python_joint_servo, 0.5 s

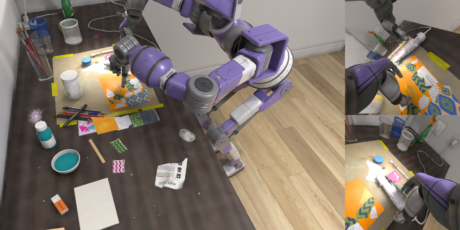R joints 151 54 -88 123 -83 115 -33, 458 -209 88, -1 29 -96, 18 -94 -29, 64, tips 15 8 124, 21 86 125, 4 86 125, -13 87 122. L joints 132 24 -78 90 101 -65 -32, 560 -61 55, 17 -1 -99, 8 100 0, 39, tips 15 -10 125, 15 -84 125, 6 -44 74, -10 -40 66. Torso joints 181. Camera 788 844 770, -32 -63 -71, -89 45 0
right.servo_j([2.637, 0.945, -1.536, 2.151, -1.441, 2.008, -0.568])
right.gripper.move(0.064)
right.move_thumb(0.015, 0.008, 0.124)
right.move_index(0.021, 0.086, 0.125)
right.move_middle(0.004, 0.086, 0.125)
right.move_ring(-0.013, 0.087, 0.122)
left.servo_j([2.297, 0.411, -1.362, 1.574, 1.761, -1.143, -0.560])
left.gripper.move(0.039)
left.move_thumb(0.015, -0.010, 0.125)
left.move_index(0.015, -0.084, 0.125)
left.move_middle(0.006, -0.044, 0.074)
left.move_ring(-0.010, -0.040, 0.066)
torso.move(0.181)

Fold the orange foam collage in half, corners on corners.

right.servo_j([2.694, 0.956, -1.627, 2.103, -1.337, 2.011, -0.356])
right.gripper.move(0.063)
right.move_thumb(0.015, 0.007, 0.124)
right.move_ring(-0.012, 0.086, 0.122)
left.servo_j([2.294, 0.412, -1.363, 1.574, 1.760, -1.140, -0.561])
